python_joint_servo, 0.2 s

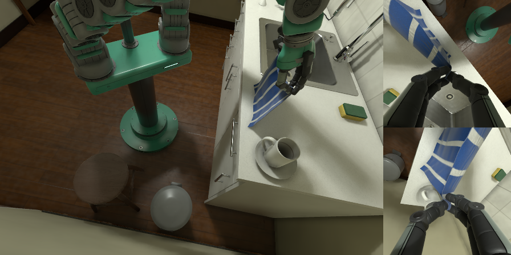R joints -3 17 -18 1 22 30 -37, 692 246 1136, 36 26 -90, 12 94 32, 0, tips 0 -3 146, 12 5 148, -12 4 148. L joints -22 3 23 13 -48 36 0, 539 383 1137, 0 0 -100, -100 -7 0, 0, tips 0 7 146, 12 -3 148, -12 -2 147. Camera 808 -222 1495, -36 33 -87, 53 84 11
right.servo_j([-0.048, 0.289, -0.315, 0.025, 0.380, 0.525, -0.641])
right.gripper.move(0.000)
right.move_thumb(0.000, -0.003, 0.146)
right.move_index(0.012, 0.005, 0.148)
right.move_middle(-0.012, 0.004, 0.148)
left.servo_j([-0.391, 0.054, 0.402, 0.230, -0.836, 0.621, -0.007])
left.gripper.move(0.000)
left.move_thumb(0.000, 0.007, 0.146)
left.move_index(0.012, -0.003, 0.148)
left.move_middle(-0.012, -0.002, 0.147)

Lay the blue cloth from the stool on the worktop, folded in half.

right.servo_j([-0.048, 0.301, -0.332, 0.033, 0.357, 0.486, -0.627])
right.move_thumb(0.000, 0.007, 0.141)
right.move_index(0.012, -0.004, 0.143)
right.move_middle(-0.012, -0.005, 0.144)
left.servo_j([-0.373, 0.073, 0.420, 0.222, -0.849, 0.604, -0.058])
left.move_thumb(0.000, -0.007, 0.139)
left.move_index(0.012, 0.010, 0.141)
left.move_middle(-0.012, 0.009, 0.142)
